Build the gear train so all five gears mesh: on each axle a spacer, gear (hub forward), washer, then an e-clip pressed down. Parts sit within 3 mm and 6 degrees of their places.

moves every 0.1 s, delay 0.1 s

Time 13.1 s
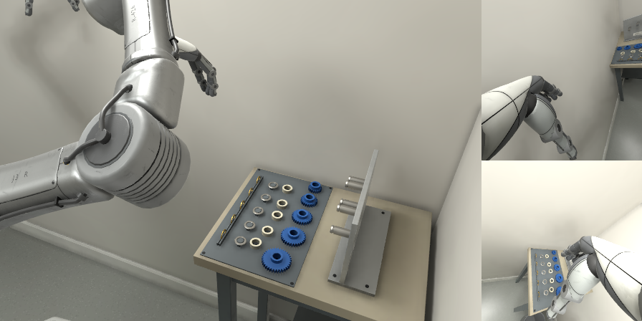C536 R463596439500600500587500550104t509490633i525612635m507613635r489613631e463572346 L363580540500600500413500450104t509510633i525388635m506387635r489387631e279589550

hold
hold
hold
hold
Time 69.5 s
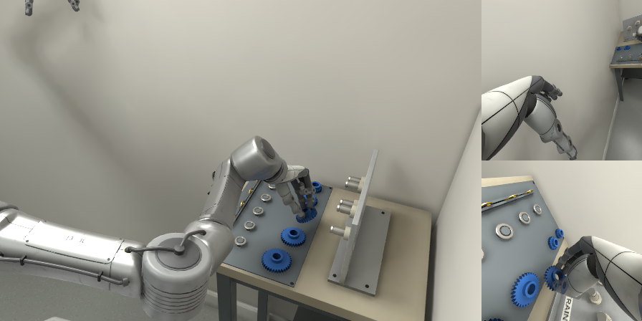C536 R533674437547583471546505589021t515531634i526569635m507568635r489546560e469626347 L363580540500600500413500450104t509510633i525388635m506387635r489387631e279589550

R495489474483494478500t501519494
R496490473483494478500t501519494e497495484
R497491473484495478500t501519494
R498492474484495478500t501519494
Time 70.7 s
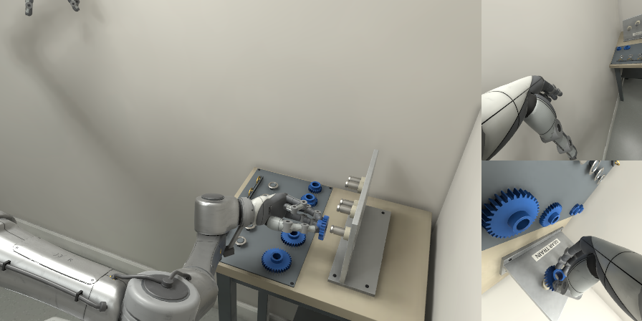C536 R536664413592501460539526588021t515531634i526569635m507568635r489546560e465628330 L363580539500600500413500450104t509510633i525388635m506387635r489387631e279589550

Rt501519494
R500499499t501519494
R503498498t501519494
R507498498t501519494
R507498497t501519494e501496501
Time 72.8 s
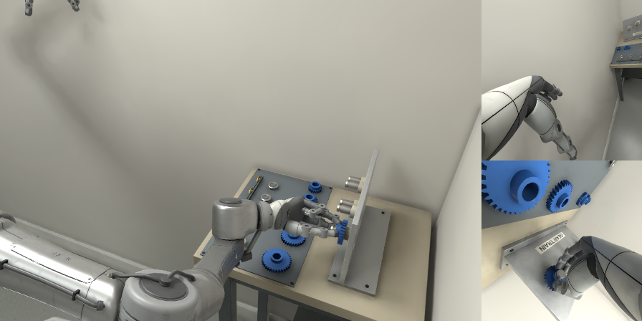C536 R545664409592501460539526588022t515531634i526569635m507569635r489546560e465626329 L363580540500600500413500450104t509510633i525388635m506387635r489387631e279589550

hold
R500499498500500499500i500501500m500501500
Rt500499500i500501500m500501500
R499500499t500497500i500503500m500503500
R493499502t499493500i500508500m500508500r500499503
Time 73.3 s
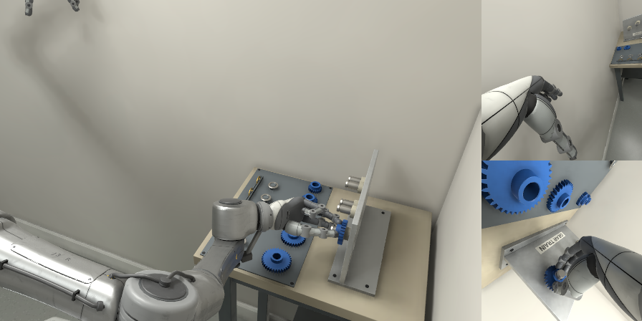C536 R545664409592500460539526588026t515529634i526571635m507571635r489546560e465626329 L363580540500600500413500450104t509510633i525388635m506387635r489387631e279589550

R487499505i499509500r500498506
R479499508t500497500i499504500m500504500r500497507
R475499510501500501500r500499506e502501506
R476499511504501505500r500500505
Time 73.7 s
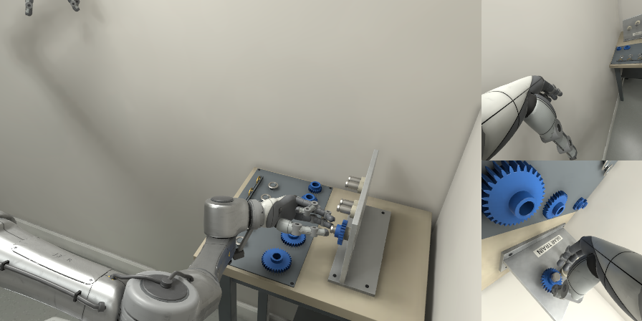C536 R540664411592500460539526588039t514523634i525579635m507578635r489543567e465627330 L363580539500600500413500450104t509510633i525388635m506387635r489387631e279589550

R481498510507503510500i500499500
R484499510511505516500r500500502
R487500511514506520500
R489501512516506522500
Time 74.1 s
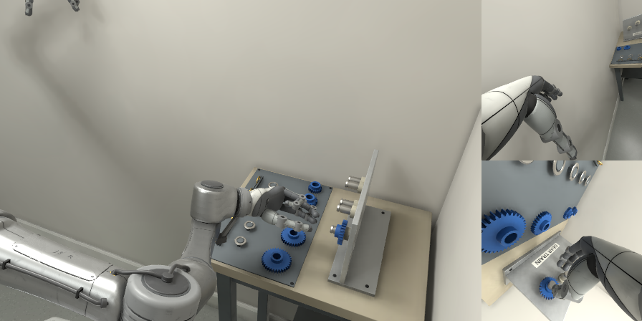C536 R532665416588520457539522590039t514523634i525578635m507578635r489544571e465626331 L363580539500600500413500450104t509510633i525388635m506387635r489387631e279589550

R492503511517506522500e502493503
R494504511517506522500
R496505510517506522500
R498507510517506522500
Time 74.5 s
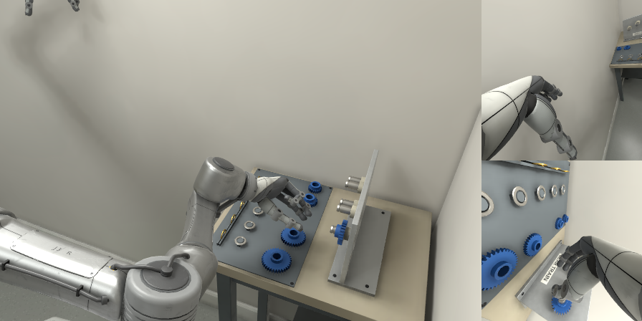C536 R528668421573555459541513590039t514523634i525578635m507578635r489544571e466624333 L363580540500600500413500450104t509510633i525388635m506387635r489387631e279589550

R499508509516506522500
R500509509516505522500
R501509508517505522500
R503510506517506522500
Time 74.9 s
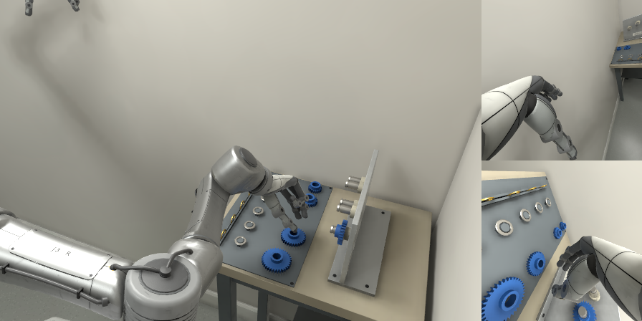C536 R527673426548583470545506589039t514523634i525578635m507578635r489544571e467623334 L363580540500600500413500450104t509510633i525388635m506387635r489387631e279589550

R504510505516506522500
R504511504516506522500e501501503
R503510502516506521500e501501502
R503509500514505518500
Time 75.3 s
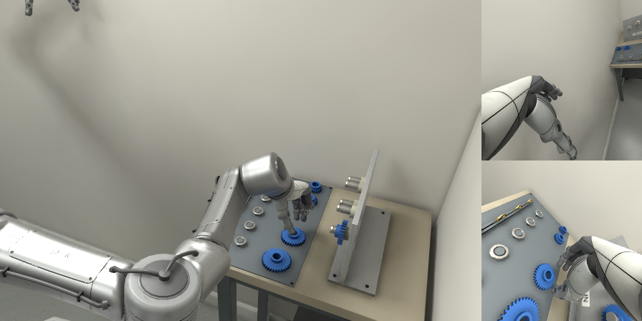C536 R528678429517598488552502586039t514523634i525578635m507578635r489544571e467624334 L363580540500600500413500450104t509510633i525388635m506387635r489387631e279589550

R502509499511503514500
R501506500506502508500
hold
hold
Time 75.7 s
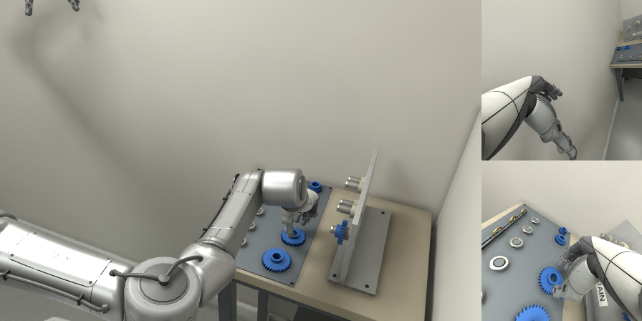C536 R528681430500600500555500583039t514523634i525578635m507578635r489544571e466625334 L363580539500600500413500450104t509510633i525388635m506387635r489387631e279589550

hold
R498507498t500501500i500499500m500498500
R497514498t501504500i500495500m500495500
R497515498t501507500i500492500m500492500
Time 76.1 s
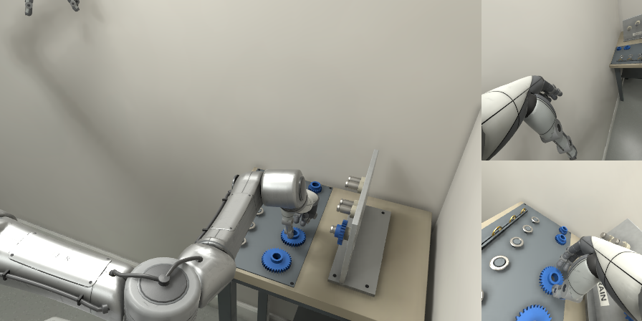C536 R528683430500600500555500583037t514524634i525577635m507577635r489544571e466626334 L363580540500600500413500450104t509510633i525388635m506387635r489387631e279589550

R499509499t501509501i500495500m500495500
R499504500t500503501i500495500m500495500
Rt500499500i500499500m500499500
Rt500507497i500495498m500496498r500500499
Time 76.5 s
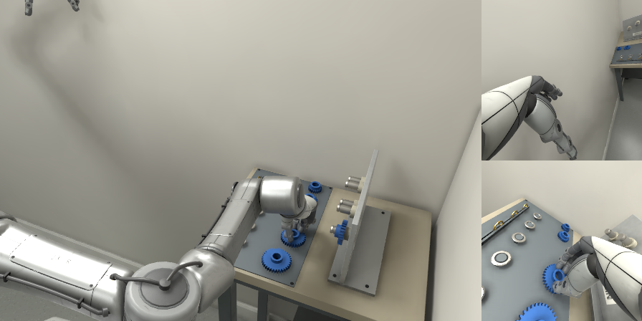C536 R527686430500600500555500583025t515530635i525571636m507570636r489544571e466628334 L363580539500600500413500450104t509510633i525388635m506387635r489387631e279589550

Rt501517495i499492498m499493497r500500497
Rt502522493i499490497m499491496
Rt502520493r500500497
R499500499t502521494i498489497m500490497r500500497
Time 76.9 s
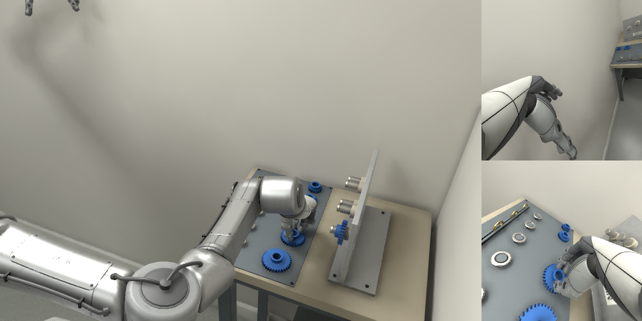C536 R527687430500600500555500583022t516532633i526569635m506569635r489544568e466628334 L363580540500600500413500450104t509510633i525388635m506387635r489387631e279589550

R499496499t501520494r500500497
R499491499499499500500t501520494r500500497
R499486500495496497500t501520494i498488497m500490496r500501497
R499484501490493494500t501520494r500501497
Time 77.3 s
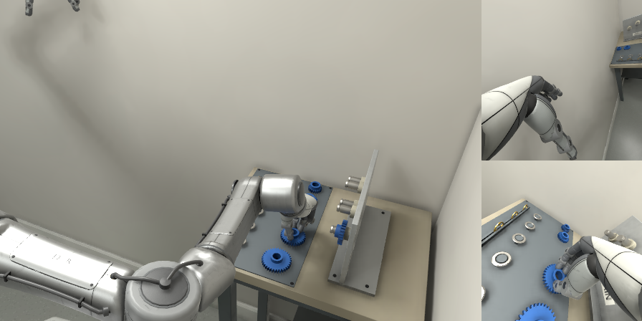C536 R527685429500600499555501584021t515532634i525569635m506569635r489544564e466627334 L363580539500600500413500450104t509510633i525388635m506387635r489387631e279589550

R500484502484489491500t501520494r500501497
R500484502480486490500t501520493i499489496m500491496r500501498
R501484502477484489500t501519494i499490496
R501484501476483488500t501519495i498490497r500502499
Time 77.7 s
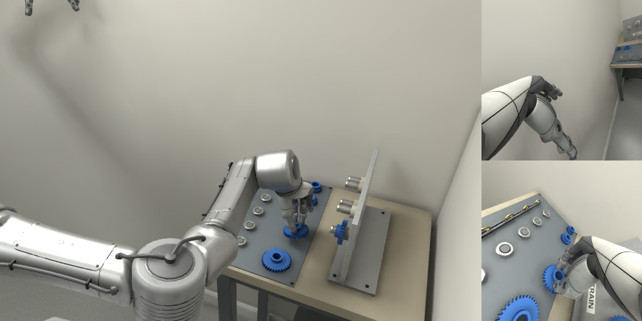C536 R528679429515596477541515590021t515531634i526569635m507568635r489545561e468622339 L363580540500600500413500450104t509510633i525388635m506387635r489387631e279589550

R502484501477483488500t501519494e507481527
R503484500477484488500t501521493i498490497
R504484500477484488500t501521494
R503485500477484488500t501520494
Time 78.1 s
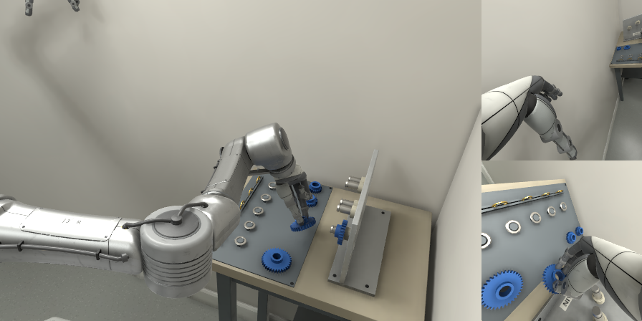C536 R531672429538580454524539589022t515531634i525569635m507568635r489547560e471614349 L363580540500600500413500450104t509510633i525388635m506387635r489387631e279589550

R504486498477484488500t501520494
R505487497477484488500t501520494
R506488497477483488500t501520494
R506489496477483488500t501520494
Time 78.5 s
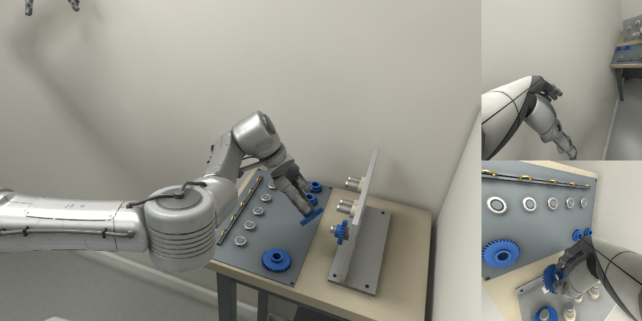C536 R534666428562554443514564576022t515531634i526569635m507568635r489547560e472610356 L363580540500600500413500450104t509510633i525388635m506387635r489387631e279589550

R506491495477484488500t501520494e500491511
R507492495477484488500t501520494
R507494494477484488500t501520494m499492497
R507496493478485488500t501520494
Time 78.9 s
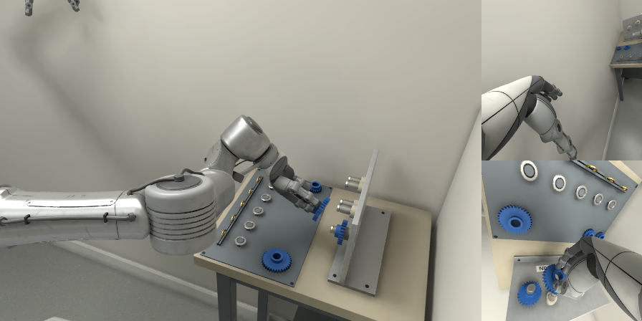C536 R538661427582524448510583554022t515531634i526569635m507568635r489547560e472606360 L363580540500600500413500450104t509510633i525388635m506387635r489387631e279589549

R508498493481487490500t501520494
R508498494486490493500t501520494
R505499496492494496500t501519494
Rt501519494
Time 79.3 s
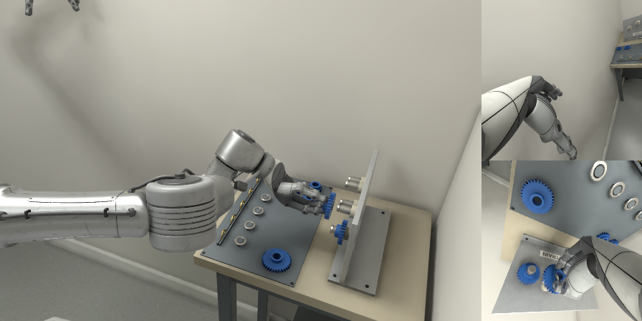C536 R541659425591501460514593535021t515531634i526569635m506568635r489547560e472606360 L363580540500600500413500450104t509510633i525388635m506387635r489387631e279589549

Rt501520494
Rt501520494
Rt501520494m500491497
R502498497498500501500t501520494
R505498496496501502500t501520494
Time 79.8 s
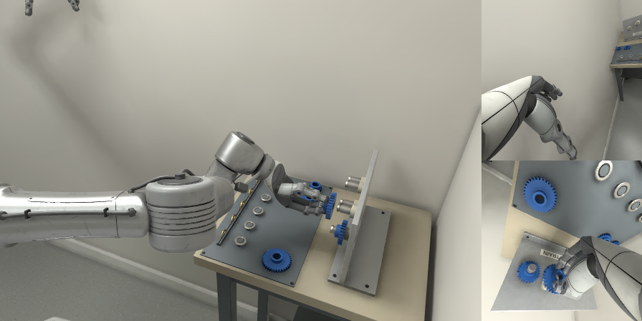C536 R541659425592500460514593533021t515531634i526569635m506568635r489547560e472606360 L363580540500600500413500450104t509510633i525388635m506387635r489387631e279589549

R506498496t500520494
R505499497t500519494
R506500496t500519494
R508500494t500519494m500492497
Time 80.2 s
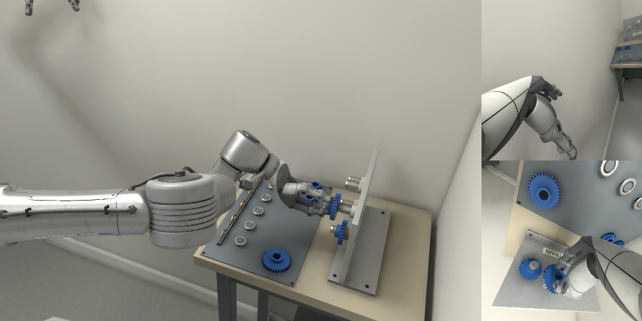C536 R544659424591500460513595530022t515531634i526569635m506568635r489547560e472606361 L363580540500600500413500450104t509510633i525388635m506387635r489387631e279589549

R511499493t500519494
R513499493t500519494
R511499493t500519495
R508499494t500519495
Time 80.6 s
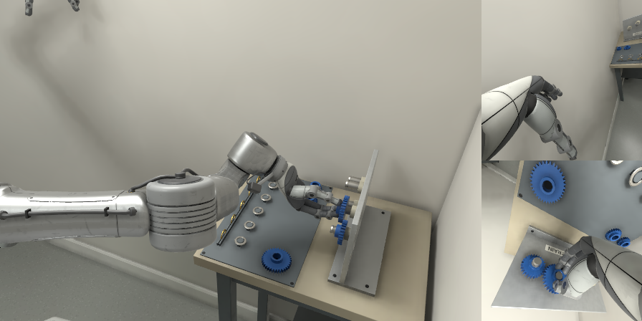C536 R549659422591500459513595530022t515531634i526569635m507568635r489547560e472606361 L363580540500600500413500450104t509510633i525388635m506387635r489387631e279589549

R505499496t500519494
Rt500519494
Rt500518494i498490497
Rt500517495
Rt500517495i499491497
Rt500518494i499490497
Rt500518494
Rt500518494
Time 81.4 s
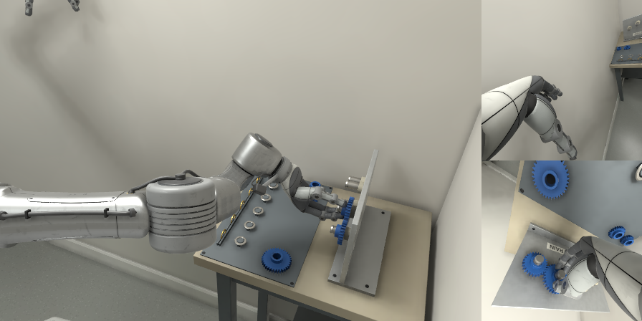C536 R551659421592501460513594530022t515531634i526569635m507568635r489547560e472606360 L363580540500600500413500450104t509510633i525388635m506387635r489387631e279589549

R500499498t500519494
Rt500519495
Rt500519495
Rt500519494
Rt500519494
Rt500518494
Rt500509498i499495499m500496499
R501499497t500500501i500499500m500499500
Rt500499500i500501500m500501500
hold
R501499498t500499500i500501500m500501500
R500499498t500499500i500501500m500501500
R496499500t499495500i500505500m500505500r500500501
R491499502t499492500i499508500m500509500r500498505
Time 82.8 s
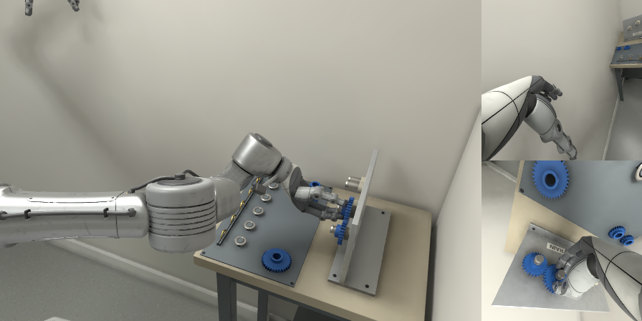C536 R551659421592500460513594530026t515529634i526571636m507571636r489547560e472606360 L363580540500600500413500450104t509510633i525388635m506387635r489387631e279589549

R483499506t499495500i499506500r500499505
R477499509i500502500m500503500r500499506
R474499511503502500500t500501500r500499505
R476500513508507500500m500499500r500498504
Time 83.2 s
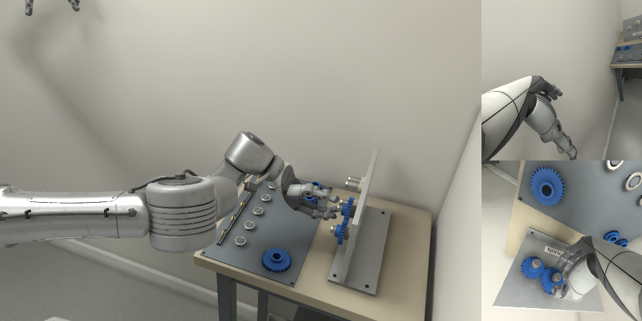C536 R545659423592501460513594530040t514523634i525578636m507579636r489546566e472606360 L363580540500600500413500450104t509510633i525388635m506387635r489387631e279589549

R479500516514512500500r500498503
R483500518519517501500r500499502e500506520
R487500519522520501500
R490501519523521500500
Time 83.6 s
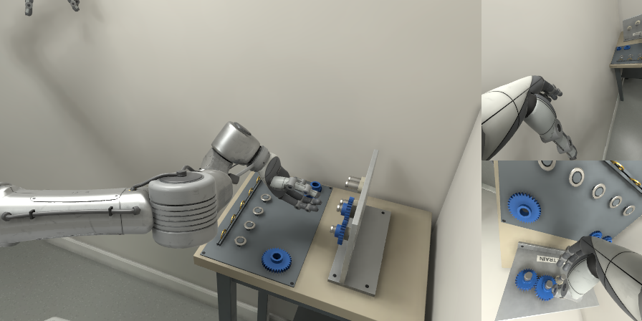C536 R536659429585509447518588544038t514524634i526578636m507578635r489543571e472608365 L363580540500600500413500450104t509510633i525388635m506387635r489387631e279589549

R493502520524520500500
R496503519524520500500
R499503519524520500500
R501503519523520500500
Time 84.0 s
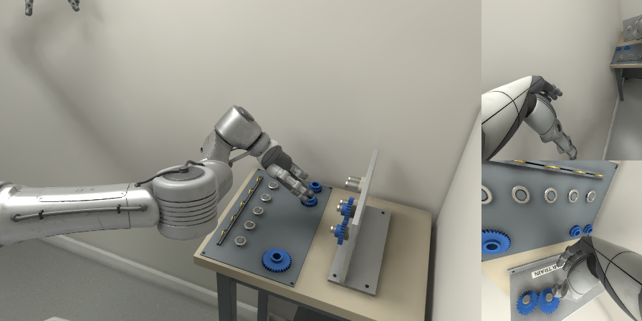C536 R532661437566530431534570563038t514524634i526578636m507578635r489543571e471612374 L363580540500600500413500450104t509510633i525388635m506387635r489387631e279589549

R503504519524520500500
R505505519524520500500
R507505518524520500500e496509517
R508506518524520500500
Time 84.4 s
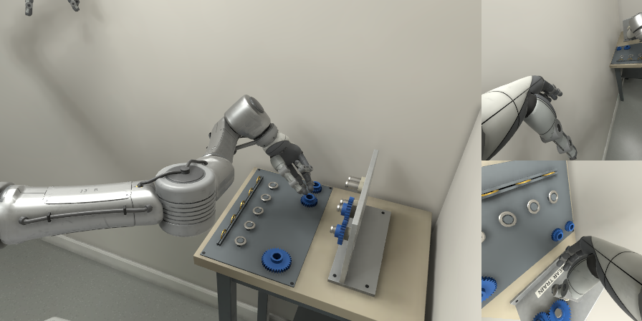C536 R533664446545554429553548570038t514524634i526578636m507578636r489543571e470617381 L363580540500600500413500450104t509510633i525388635m506387635r489387631e279589549

R509506518524519500500
R510508518524519500500
R512508518524520500500
R512508517523520500500
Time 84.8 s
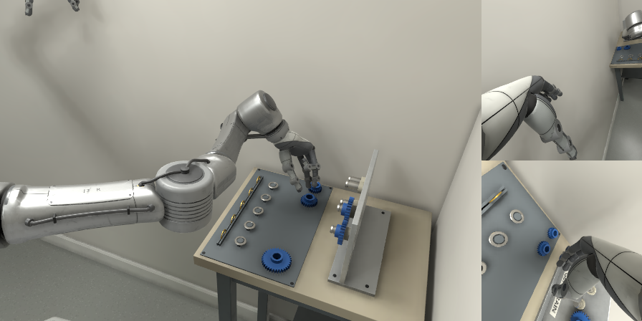C536 R536668454525577441573525564038t514524634i526578636m507578636r489543571e468621387 L363580540500600500413500450104t509510633i525388635m506387635r489387631e279589549

R512508517523520499500
R513509518524520499500
R514510517524520499500
R513510517524520500500
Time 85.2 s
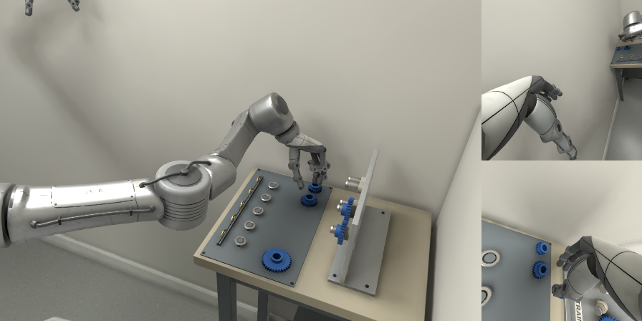C536 R541673463510593464589508545038t514524634i526578636m507578636r489543571e466626393 L363580540500600500413500450104t509510633i525388635m506387635r489387631e279589549

R512511517524520500500
R511511516524520499500
R510511514521518499500
R508511512517514499500
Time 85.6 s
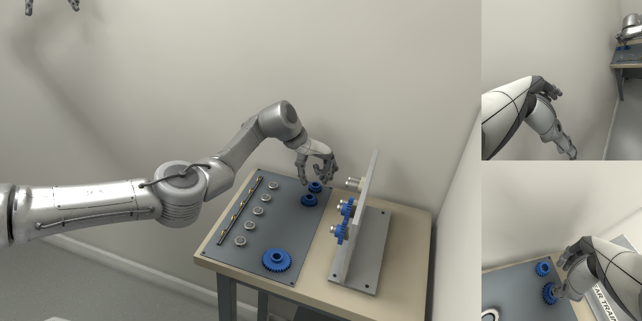C536 R546678472503600494598498518038t514524634i526578636m507578636r489543571e463631399 L363580540500600500413500450104t509510633i525388635m506387635r489387631e279589549

R505509508512510499500
hold
hold
hold
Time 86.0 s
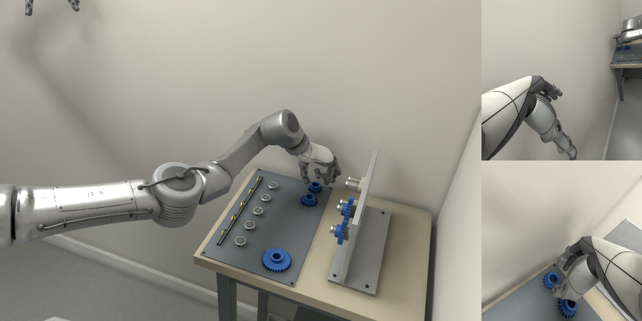C536 R548682477504599511600495502038t514524634i526578636m507578636r489543571e461634403 L363580540500600500413500450104t509510633i525388635m506387635r489387631e279589549

hold
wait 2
R498499499
hold
hold
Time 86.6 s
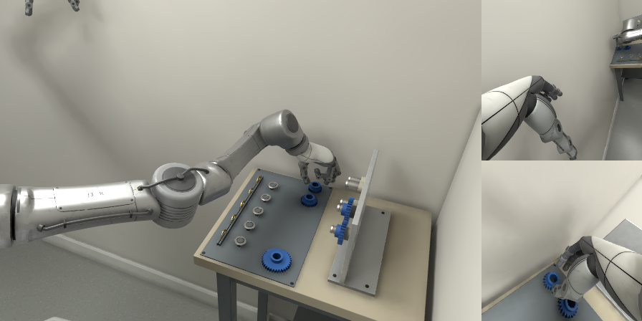C536 R548682477505599511600495502038t514524634i526578636m507578636r489543571e461634402 L363580540500600500413500450104t509510633i525388635m506387635r489387631e279589549

hold
R498506499t501503500i500496500m500496500
R497513500t501507500i500492500m500493500
R498514500t501505500i500494500
R499508500t501504500i500494500m500494500
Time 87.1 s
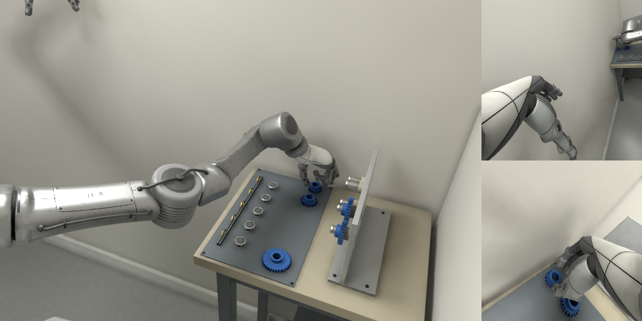C536 R548684477505599511600495502031t515527634i526574636m507574636r489543571e460636403 L363580540500600500413500450104t509510633i525388635m506387635r489387631e279589549

Rt501504500i500499500m500495500
Rt500504499i499497499m500498499
R499500498t501513497i499493498m500496498r500500498
R499500498t501515496i499492498m500494497r500500497
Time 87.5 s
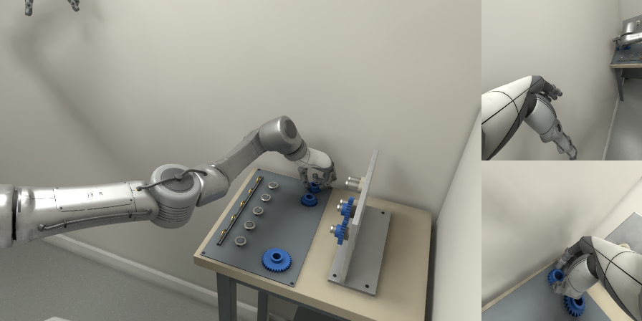C536 R548687478505599511600495502024t515530634i526570636m507569636r489543571e459636404 L363580540500600500413500450104t509510633i525388635m506387635r489387631e279589549

Rt501514496r500500497
Rt501515495i498492497m500493497r500500497
R499499498t501516495i498491497r500500497
R499495498t501516495r500500497e500494503
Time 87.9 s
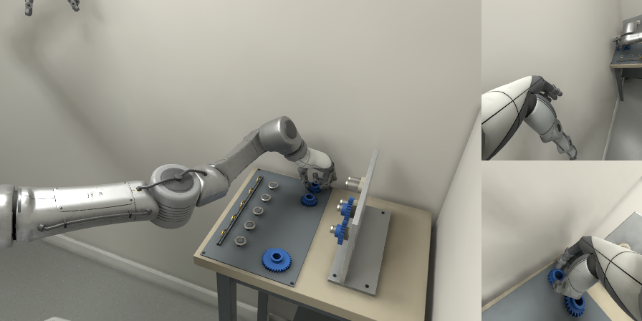C536 R548687478505599511600495502022t515531634i526570635m507569635r489543567e459636404 L363580540500600500413500450104t509510633i525388635m506387635r489387631e279589549

R498490497t501516495r500501497
R497485494496496501500t501517495m499493497r500501497
R494485489490491501500t501517495i499490497m499492497r500501497
R493484486484485501500t501518494
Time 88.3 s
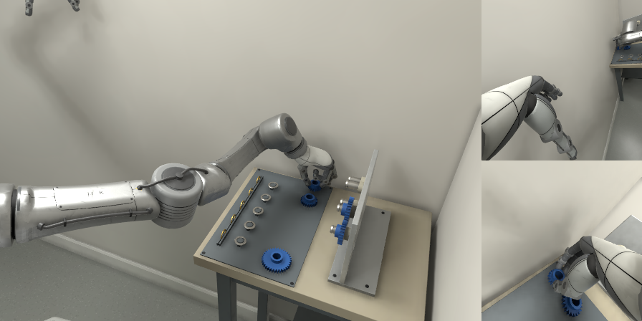C536 R548684477504599509600495504022t515532634i526570635m507569635r489544563e460634403 L363580540500600500413500450104t509510633i525388635m506387635r489387631e279589549

R492486482480481501500t501519494i498489497m500492496r500501498
R491485481478479501500t501520494
R491486480478479501500t501520494m500492497r500502499
R492487480478479502500t501520493
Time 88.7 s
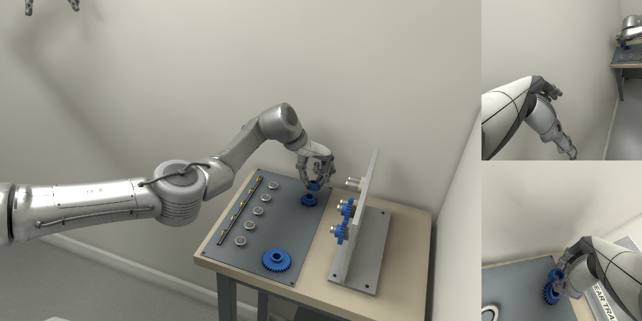C536 R545678470504599484596500529021t516532634i526570635m506568634r489545561e463630399 L363580540500600500413500450104t509510633i525388635m506387635r489387631e279589549

R492488480477479502500t501520493i499488496
R492489482477479502500t501519494
R493490482478480501500t501519494
R494491482478480501500t501519494e503487498
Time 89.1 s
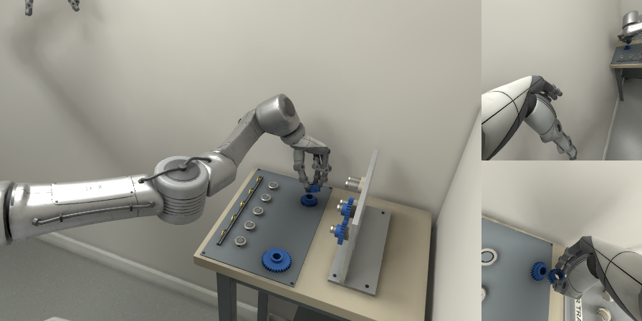C536 R542673461512589456583516554021t516532633i526570635m506568635r489547560e465625396 L363580540500600500413500450104t509510633i525388635m506387635r489387631e279589549

R495491483478479502500t501520494e502488499
R496491483478479502500t500520494e502490500
R496493484478479502500t500520494
R496494484478479501500t500520494
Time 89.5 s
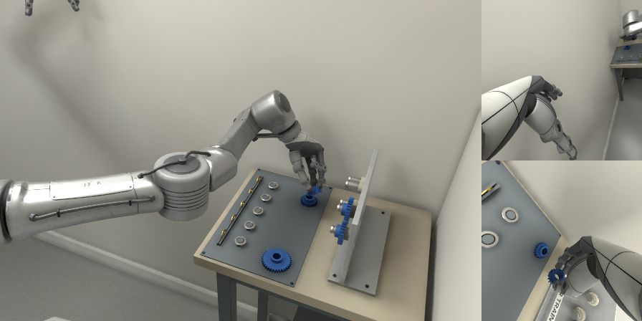C536 R541669454527572436564536568021t516532634i527569635m506568635r489547560e467620393 L363580540500600500413500450104t509510633i525388635m506387635r489387631e279589549

R497495483478480501500t500520494
R498495484478480501500t500520494
R499495484478480501500t500520494m500493497
R499496484478479501500t500520493
